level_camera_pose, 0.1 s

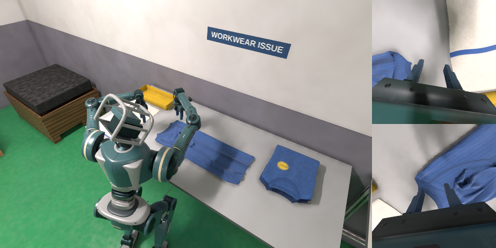R -48 1010 1251, -1 100 -1, 52 0 -86, 50. L -316 1007 1215, 1 100 -1, -47 1 89, 50. Base. Camera 1923, 0 66 75, 100 0 0
R488753563499600499552500414050 L421752554501600499453501589050 B500500500

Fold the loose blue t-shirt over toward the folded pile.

R487755565500600499559499420050 L428755547502600498444502583050
